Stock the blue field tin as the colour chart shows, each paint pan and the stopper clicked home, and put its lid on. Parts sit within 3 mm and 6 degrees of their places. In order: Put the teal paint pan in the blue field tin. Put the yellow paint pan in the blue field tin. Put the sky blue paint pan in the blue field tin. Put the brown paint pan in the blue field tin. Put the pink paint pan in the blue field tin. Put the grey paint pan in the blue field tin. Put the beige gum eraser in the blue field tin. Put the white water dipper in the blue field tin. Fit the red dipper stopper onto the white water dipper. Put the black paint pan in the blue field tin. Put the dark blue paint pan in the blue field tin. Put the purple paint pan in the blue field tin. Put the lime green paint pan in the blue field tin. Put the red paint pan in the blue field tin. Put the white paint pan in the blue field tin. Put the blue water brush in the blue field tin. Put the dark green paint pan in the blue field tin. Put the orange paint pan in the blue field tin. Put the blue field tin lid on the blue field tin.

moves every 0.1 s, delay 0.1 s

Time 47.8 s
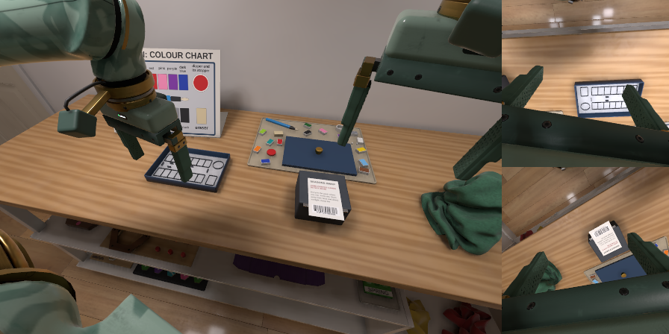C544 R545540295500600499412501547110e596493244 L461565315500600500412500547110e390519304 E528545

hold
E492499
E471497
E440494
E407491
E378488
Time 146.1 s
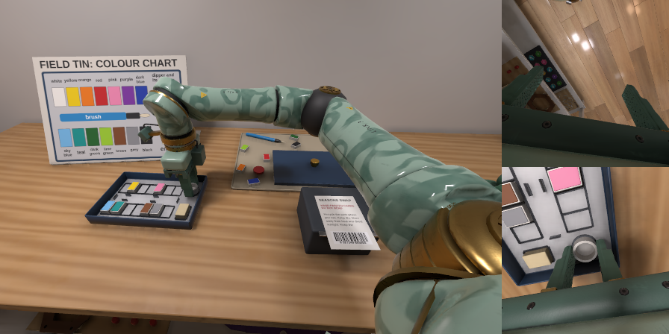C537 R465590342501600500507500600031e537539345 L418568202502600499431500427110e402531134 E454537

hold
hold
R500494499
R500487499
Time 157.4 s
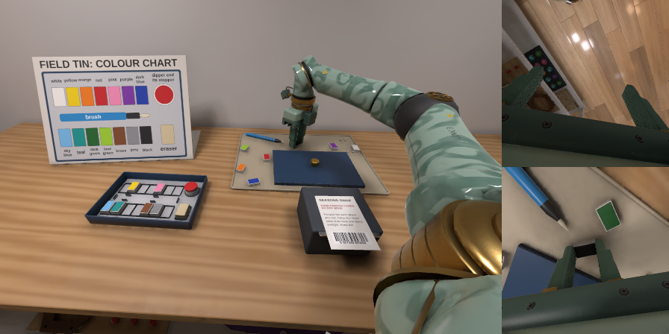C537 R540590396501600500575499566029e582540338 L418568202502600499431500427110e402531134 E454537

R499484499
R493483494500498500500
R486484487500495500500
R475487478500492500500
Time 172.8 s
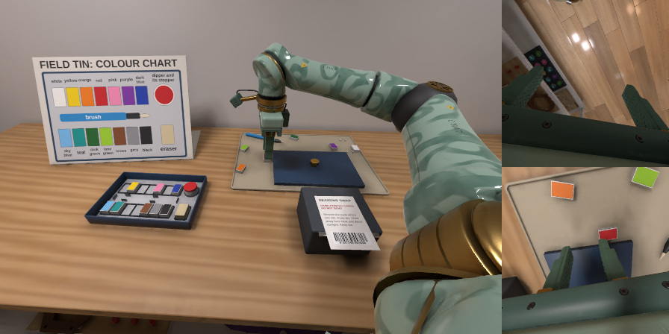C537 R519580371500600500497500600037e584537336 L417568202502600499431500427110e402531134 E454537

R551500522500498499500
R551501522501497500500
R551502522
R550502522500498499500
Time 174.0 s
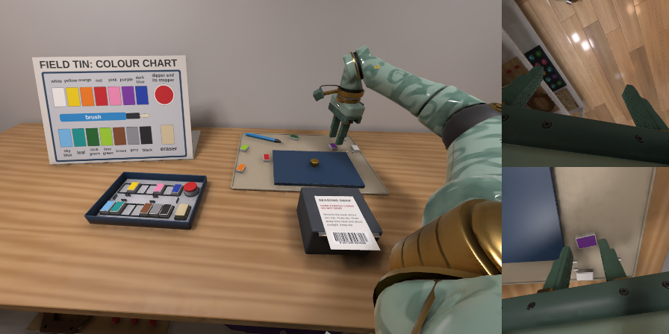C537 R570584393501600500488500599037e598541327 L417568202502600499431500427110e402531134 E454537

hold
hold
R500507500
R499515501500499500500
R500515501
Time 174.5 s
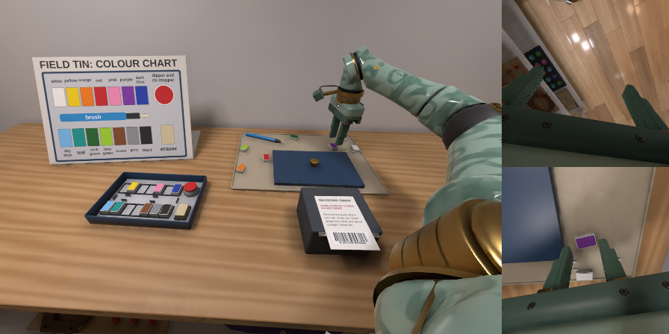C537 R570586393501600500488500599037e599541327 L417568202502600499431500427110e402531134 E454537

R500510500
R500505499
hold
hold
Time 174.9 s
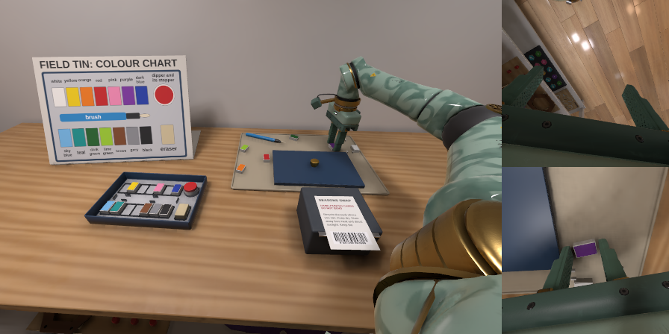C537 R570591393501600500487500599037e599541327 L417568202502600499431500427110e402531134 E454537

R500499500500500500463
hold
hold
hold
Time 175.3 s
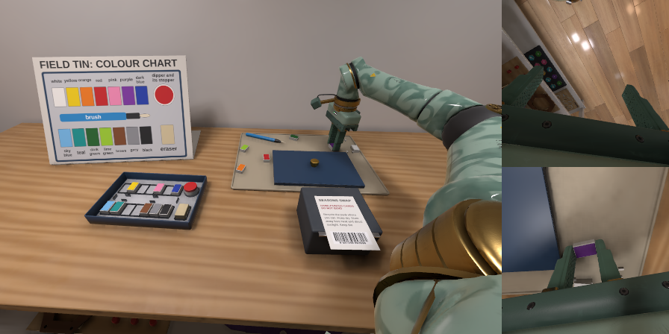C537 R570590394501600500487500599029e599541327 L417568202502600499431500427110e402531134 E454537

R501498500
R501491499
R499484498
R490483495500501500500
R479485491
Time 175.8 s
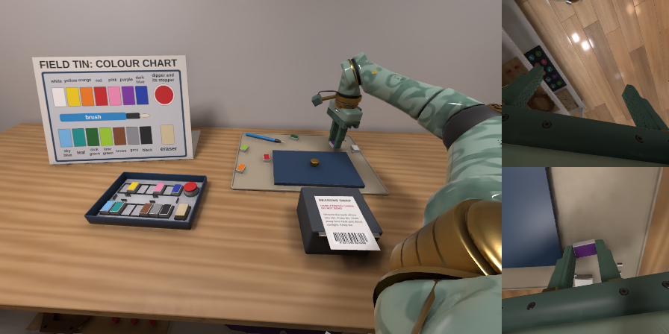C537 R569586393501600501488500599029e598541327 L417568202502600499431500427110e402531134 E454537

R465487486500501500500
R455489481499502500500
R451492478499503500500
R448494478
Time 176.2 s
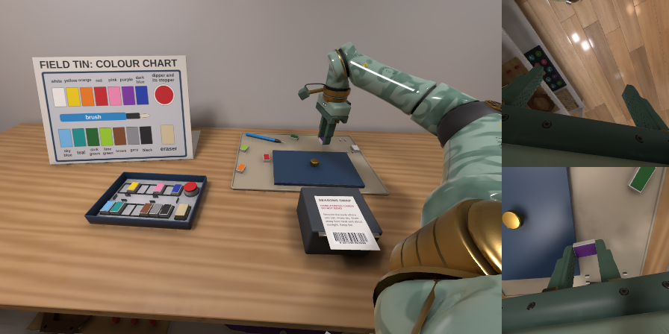C537 R553581387501600500490500600029e595540330 L417568202502600498431500427110e402531134 E454537

R448495478500502501500
R449496478500502501500e482493513
R448497477499503501500e479491513
R448497477
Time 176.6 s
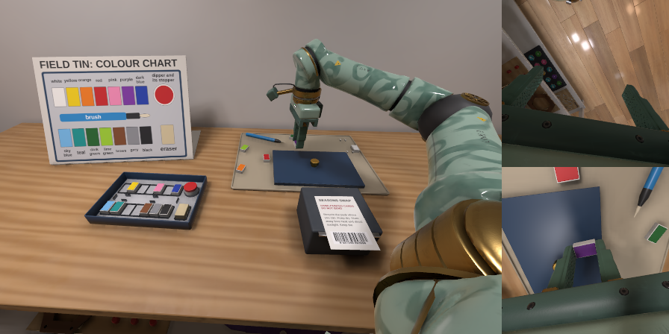C537 R531579377501600501494499600029e587537335 L417569202502600498431500427110e402531134 E454537

R448498478500502501500
R448498478500502501500
R448499478499503501500
R447499478
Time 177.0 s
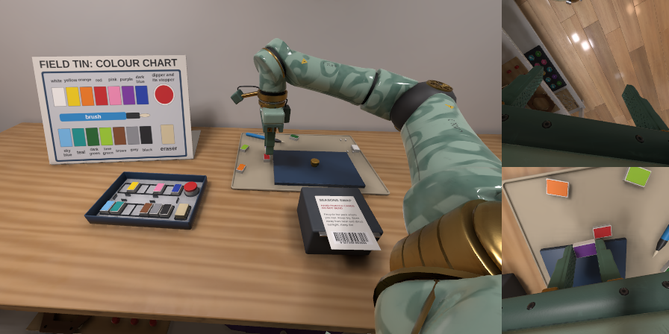C537 R509578368501600501497499600029e573535341 L418568202502600499431500427110e402531134 E454537

R448500478500502500500
R448500478500503500500
R448500478500503501500
R448501478500502501500
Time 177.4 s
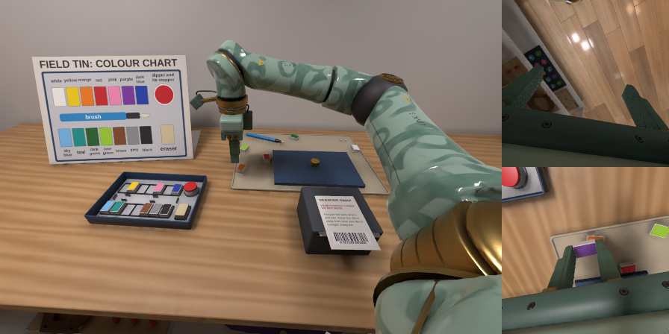C537 R486579358502600500502500600029e554534345 L418568202502600498431500427110e402531134 E454537

R448502478500502501500
R448503478500502501500
R450504479500502501500
R453505481500502501500
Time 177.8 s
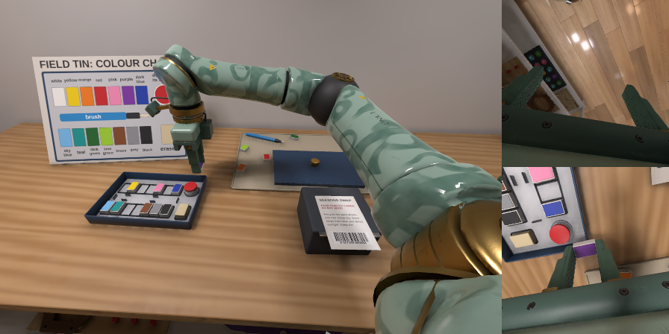C537 R464580349501600500505500600029e533534343 L418568202502600498431500427110e402531134 E454537

R464506485
R477506491500501501500
R489504496
hold
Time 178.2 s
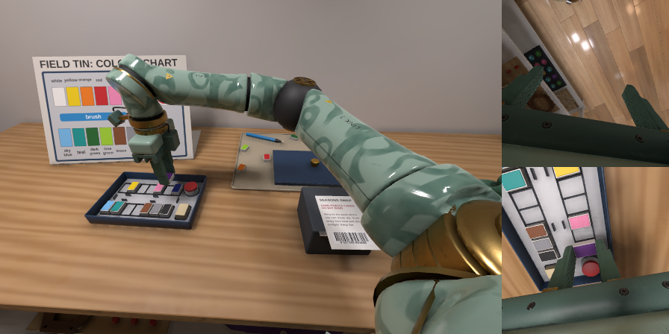C537 R450583343501600500507500600029e522535340 L418568202502600498431500427110e402531134 E454537

hold
hold
hold
R500508500501500499500
R499516501
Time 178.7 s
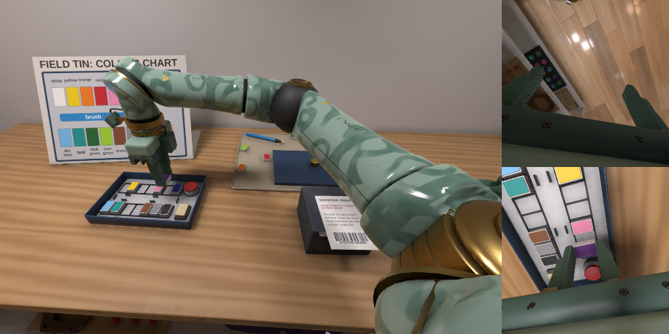C537 R450583343501600500507500600029e522536340 L418568202502600499431500427110e402531134 E454537

R499516501
R500510500
R502506499
R502504499
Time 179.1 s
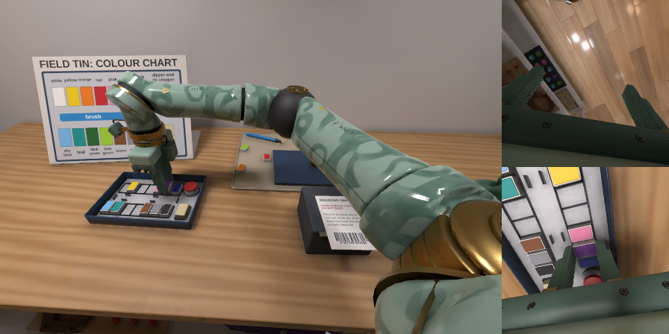C537 R449589343501600501507499600029e522539341 L418568202502600499431500427110e402531134 E454537

R501505500
R500507500
R500508500
R500508500
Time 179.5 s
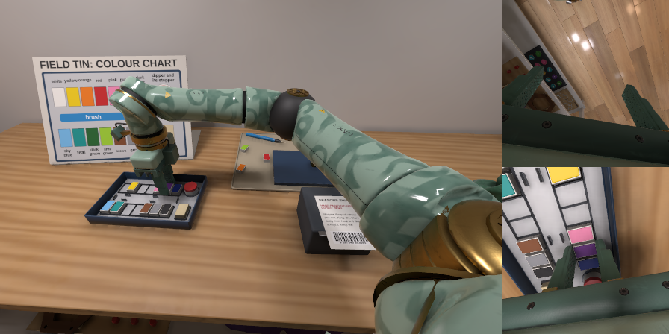C537 R450591343501600501507499600029e521540341 L417568202502600499431500427110e401531135 E454537

R500502500
R500496500
R500495500
hold
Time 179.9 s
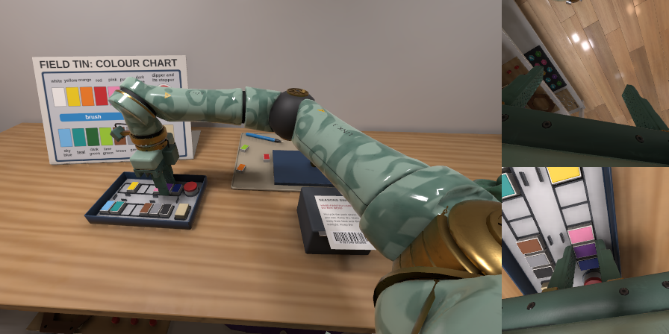C537 R450590343501600501507499600029e522539340 L418568202502600498431500427110e402531134 E454537

hold
hold
hold
R500499499
R501501499499500501510
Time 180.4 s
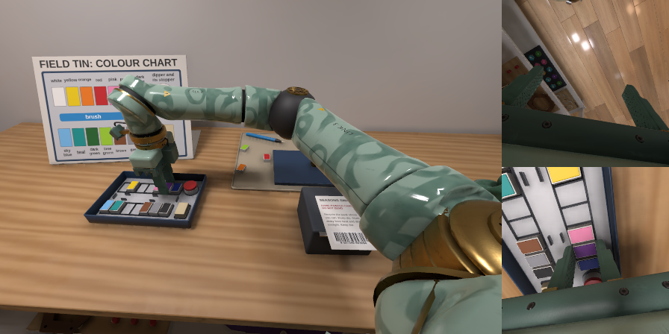C537 R450590343502600501507499600029e522539340 L418568202502600499431500427110e402531134 E454537

R501501500499501500504
R501498500500501500500
R500492499
R501484500500500500504
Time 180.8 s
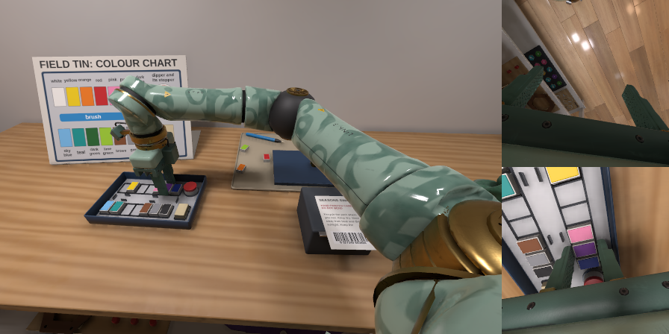C537 R450589343501600501508499600033e522538341 L418568202502600499431500427110e402531134 E454537

R505482503
R511484506500501500500
R522489514500503500500
R533495520500505500500
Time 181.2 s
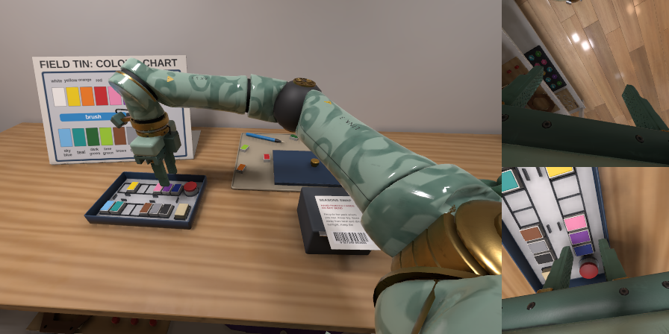C537 R455583347501600501510499600037e526534342 L418568202502600499431500427110e402531134 E454537

R540498524500506500500
R543500527500507500500
R543501529500508500500
R542501530500508500500
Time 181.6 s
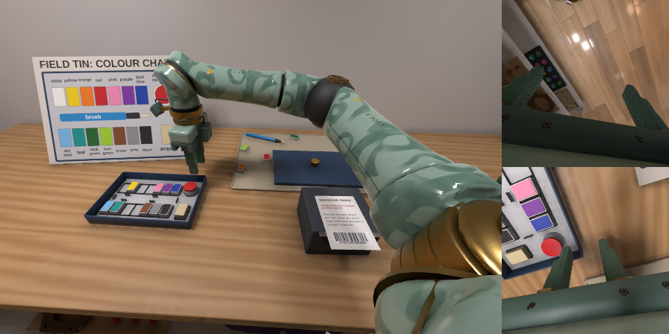C537 R472582358501600501520499598037e543535345 L418568202502600499431500427110e402531134 E454537

R540500531500508500500
R538499534500509499500
R535498537500509499500
R531498539500509500500
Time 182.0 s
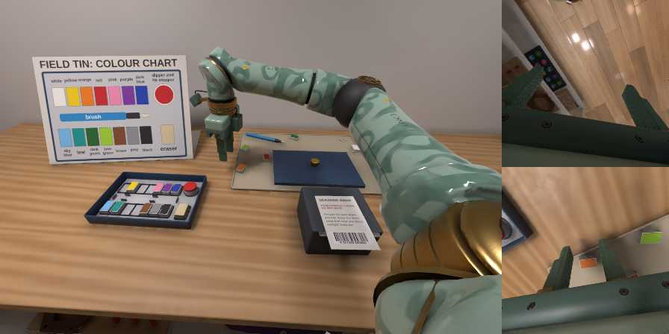C537 R488582373501600500532499595037e555535345 L418568202502600499431500427110e402531134 E454537

R526499541500509500500
R519501540501508500500
R510504530501506500500
R504506519501505499500
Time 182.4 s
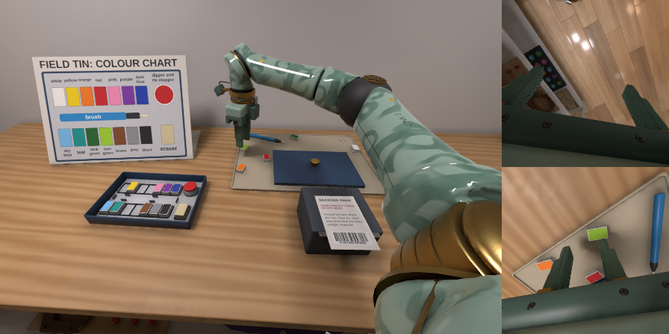C537 R497583389501600500543500590037e554535345 L418568202502600499431500427110e402531134 E454537

R501504509
R500501503
hold
hold
R499507500500500501500
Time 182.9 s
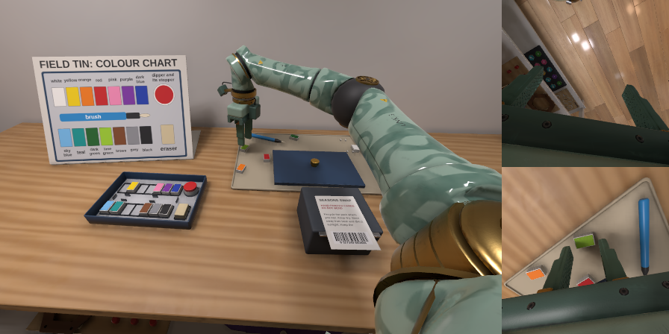C537 R497584391502600501545499589037e552535345 L418568202502600499431500427110e402531134 E454537

R499514500
R500514500
R500510499
hold
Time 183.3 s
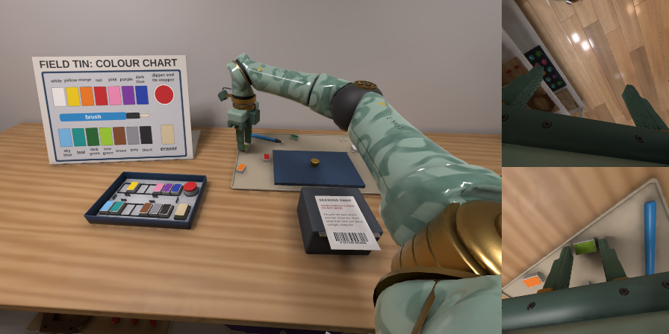C537 R497589391501600500545499589037e553538345 L418568202502600498431500427110e402531134 E454537

hold
hold
R500500500500500500463
hold
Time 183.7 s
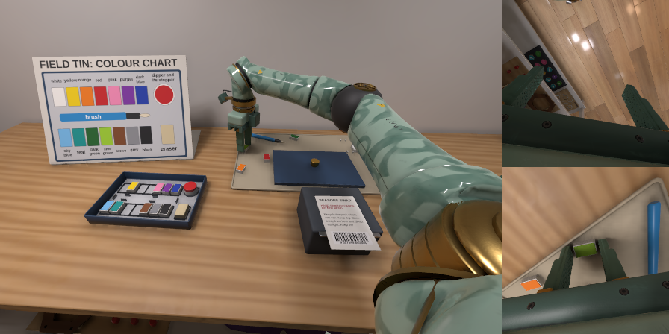C537 R497590391501600501545499589031e553538345 L418568202502600499431500427110e402531134 E454537

hold
hold
R501494499
R501486499
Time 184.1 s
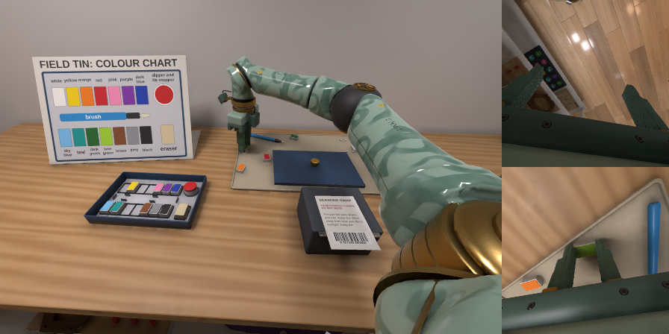C537 R497589391501600500545499589029e553538345 L418568202502600498431500427110e402531134 E454537

R500481494500499501500
R498481486500497500500
R492486474500496500500
R484491462500495500500
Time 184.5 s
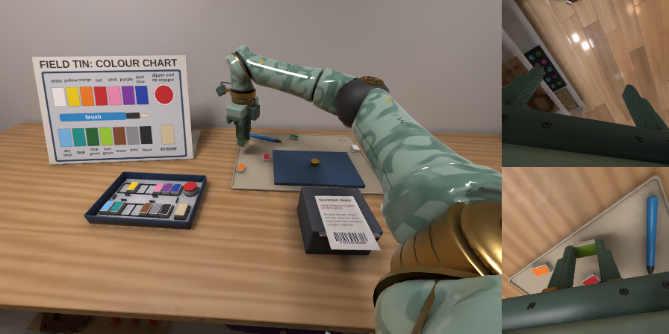C537 R495582385500600501542499591029e555535345 L418568202502600499431500427110e402531134 E454537

R478496455499494500500
R472499454499493500500
R467500456499493500500
R463500458499493500500
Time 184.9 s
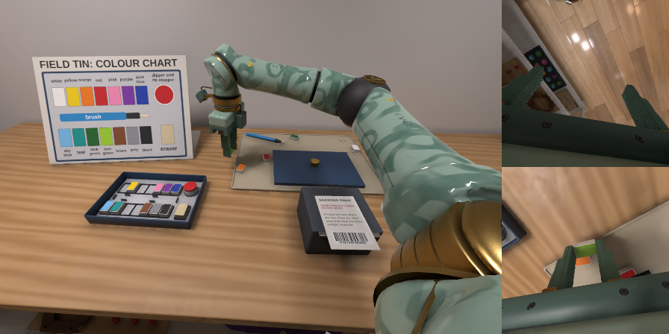C537 R484581367500600501533499594029e553535345 L418568202502600498431500427110e402531134 E454537

R461499460499493500500
R460499462500493500500
R459499464500493500500e463503497
R458498465500493501500
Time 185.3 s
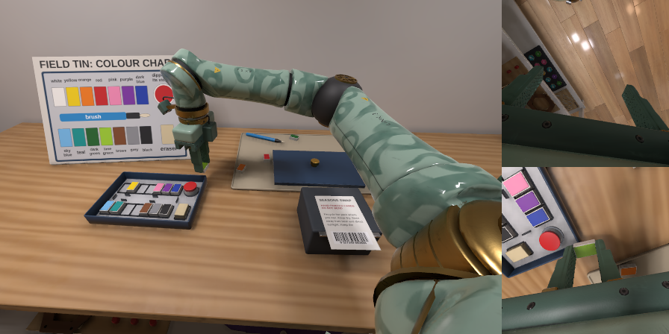C537 R466581350501600501523499597029e538535344 L418568202502600498431500427110e402531134 E454537

R458498466500493501500
R458497466500493500500
R458498467499494500500
R460499468500494501500
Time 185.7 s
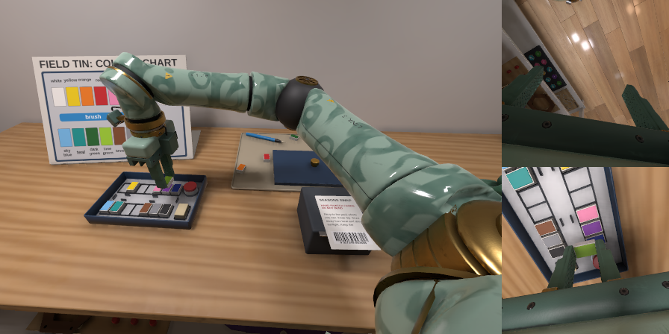C537 R448580336501600500513500599029e520534339 L418568202502600498431500427110e402531134 E454537

R468503473500494501500
R479506481500496501500
R489507490500498501500
R496503497
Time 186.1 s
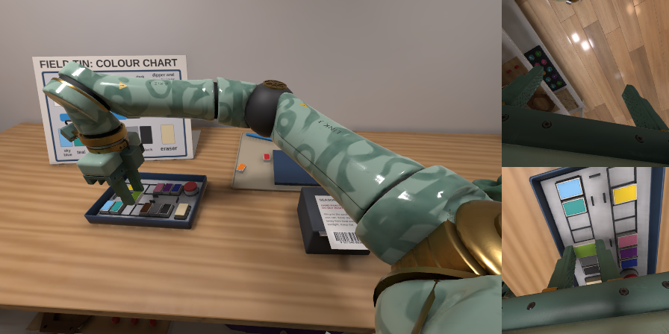C537 R438583327500600500507500600029e510535335 L418568202502600498431500427110e402531134 E454537

hold
hold
hold
R499508500500500499500
R498516500
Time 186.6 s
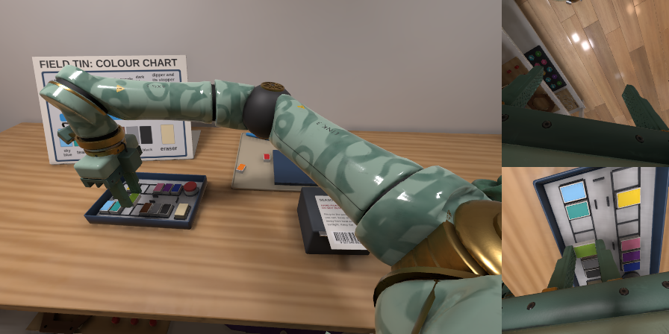C537 R437583327500600500507500600029e509536334 L418568202502600499431500427110e402531134 E454537

R499515500
R500510500
R501506500
R502504499
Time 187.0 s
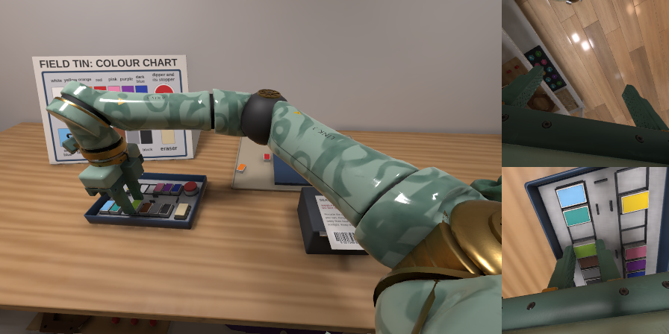C537 R437589327501600500507500600029e508539334 L418568202502600499431500427110e402531134 E454537

R501505500
R500507500
R500509500
R501509500
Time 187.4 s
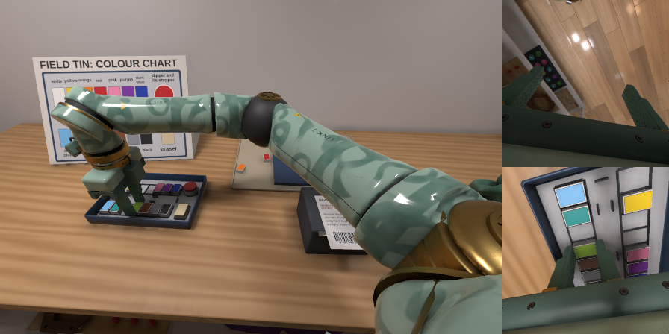C537 R437590327501600501507499600029e508539335 L417568202502600499431500427110e401531135 E454537

R501503500
R501497500
R501496500
hold
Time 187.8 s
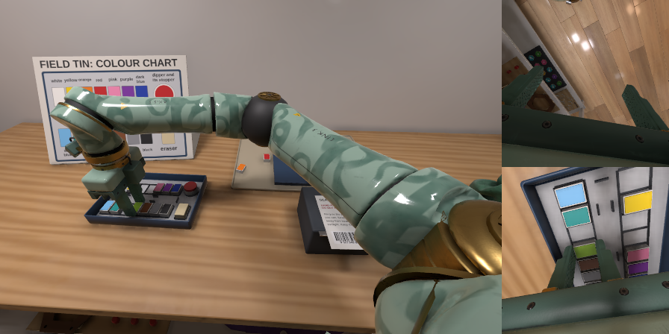C537 R437590327501600500507499600029e509539335 L418568202502600498431500427110e402531134 E454537

hold
R500497499
hold
R500499499
R501500500500500499510
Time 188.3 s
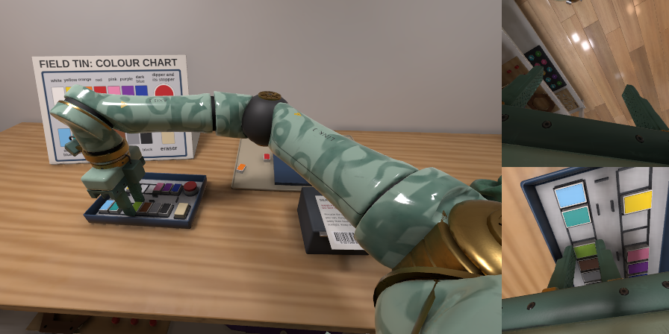C537 R437590327501600500507500600029e509539335 L418568202502600499431500427110e402531134 E454537

R501500500500500499504
R501499500
R501492500
R502483500500500500504
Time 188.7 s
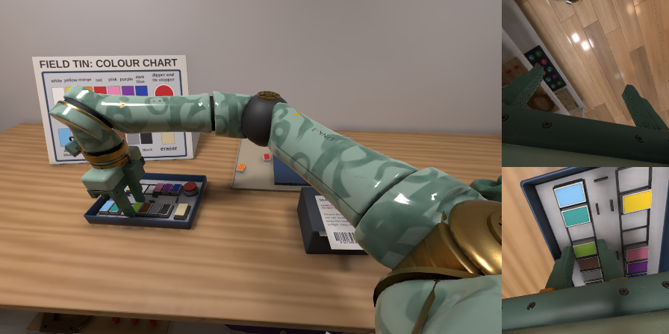C537 R437589327502600500507500600033e509538334 L418568202502600498431500427110e402531134 E454537

R507482504
R516486509
R529489518e529498514
R539491525500499500500
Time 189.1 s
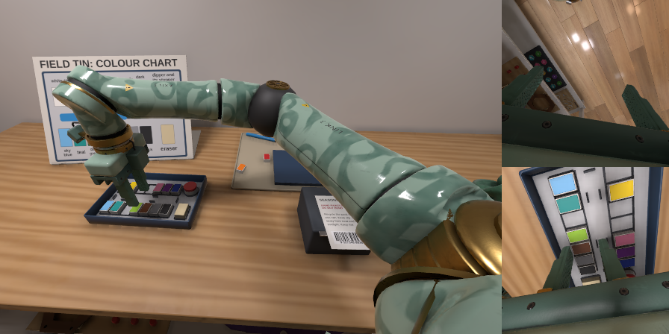C537 R444582331501600500507500600037e515535338 L418568202502600499431500427110e402531134 E454537

R546494529
R548495530501499500500
R548497531500499500500
R548499531500499499500
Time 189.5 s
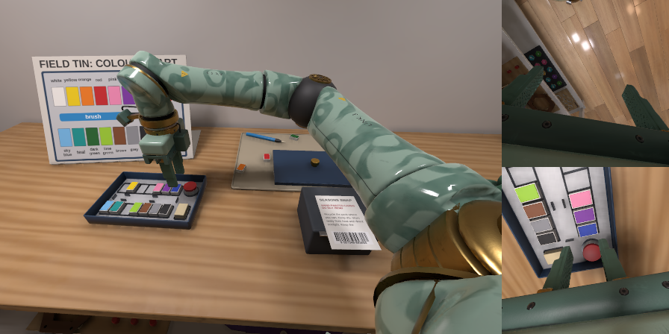C537 R463580344500600500505500600037e535534344 L418568202502600499431500427110e402531134 E454537

R549499531500499499500
R548499531500498500500
R548500531
R548501531
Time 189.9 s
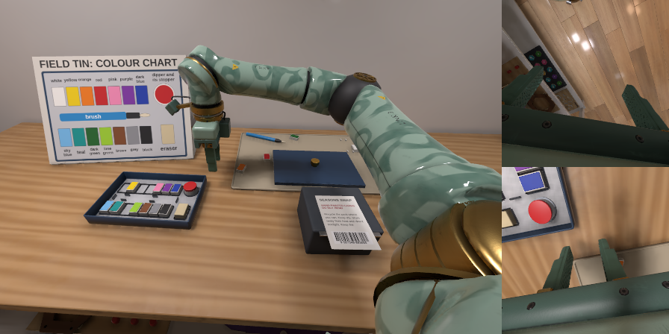C537 R484580358500600500503500600037e555534345 L418568202502600499431500427110e402531134 E454537

R548502530501499499500
R547503530
R546504530500499499500
R542505527
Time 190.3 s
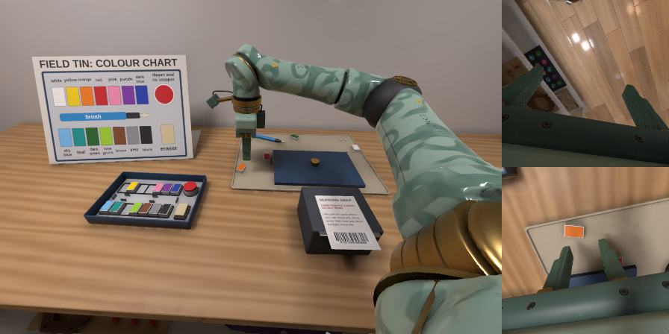C537 R504582371501600500502500600037e570535342 L418568202502600499431500427110e402531134 E454537

R532506520500499500500
R521506513
R510504506
hold
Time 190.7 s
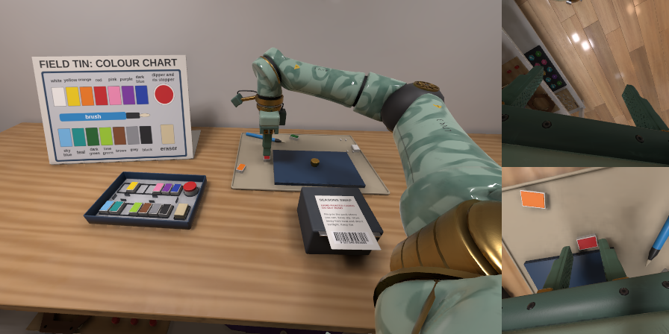C537 R514584377501600500501500600037e576536340 L418568202502600499431500427110e402531134 E454537

hold
hold
hold
R501507500501500500500
R501514500
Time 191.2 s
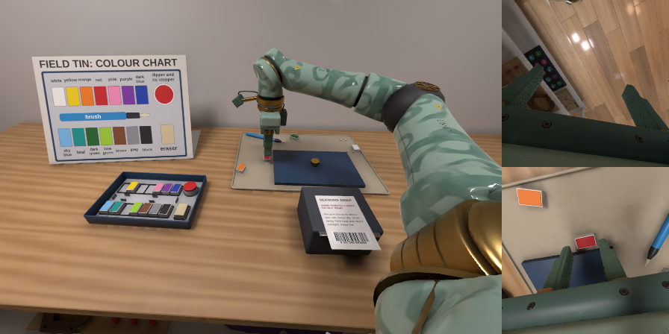C537 R514585377501600500501500600037e576537340 L418568202502600499431500427110e402531134 E454537

R500514500
R500510500
R500505500
R501502500
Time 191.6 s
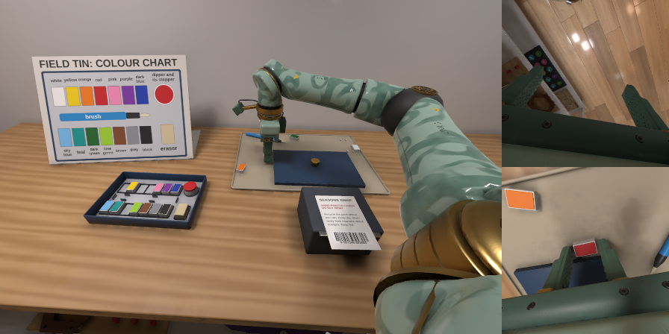C537 R514590377501600501501499600037e576538340 L418568202502600499431500427110e402531134 E454537

hold
R500499499500500500463
hold
hold
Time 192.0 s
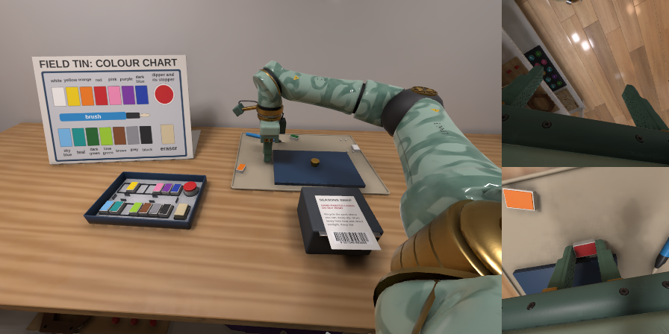C537 R514590377501600500501500600029e576538340 L418568202502600499431500427110e402531134 E454537

hold
R501498500
R501492500
R499485499
R493482496
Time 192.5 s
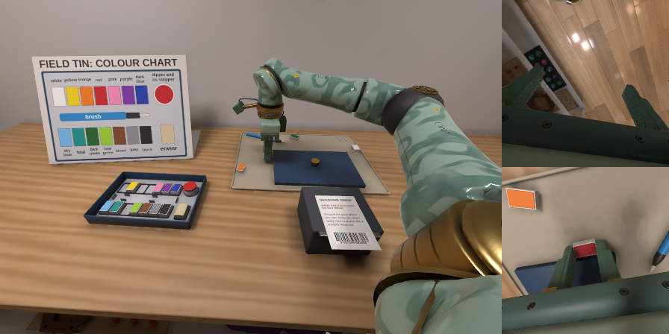C537 R514587377501600501501499600029e576537340 L418568202502600499431500427110e402531134 E454537

R485483493500501500500
R472486488
R462488483
R456490480500501500500
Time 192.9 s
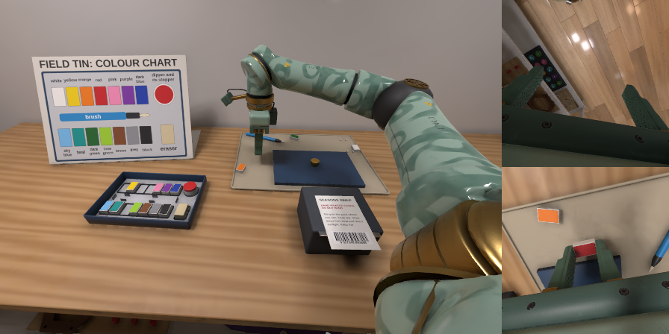C537 R503581372501600501502499600029e568535342 L418568202502600498431500427110e402531134 E454537

R454493479
R454495479
R454496479500501501500
R454498479
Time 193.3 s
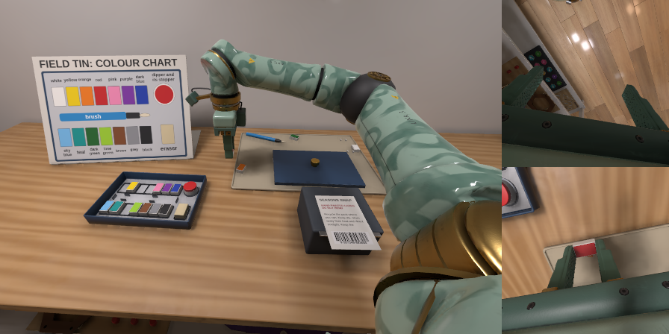C537 R483578364501600501504499600029e552533345 L418568202502600498431500427110e402531134 E454537

R454499479500501501500
R453499479
R453500478500501500500
R454501479500501500500
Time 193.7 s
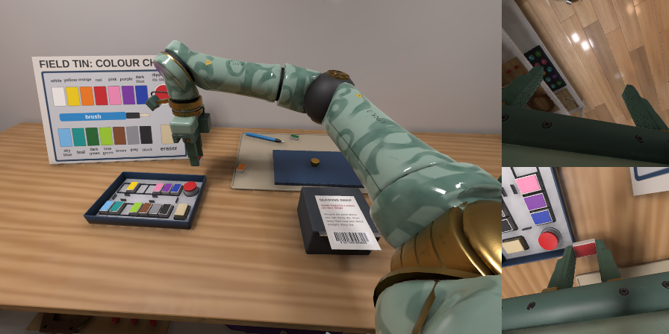C537 R462578354501600501505499600029e533532343 L418568202502600498431500427110e402531134 E454537

R454503479500501501500
R456504480500501501500
R460506482
R471507487
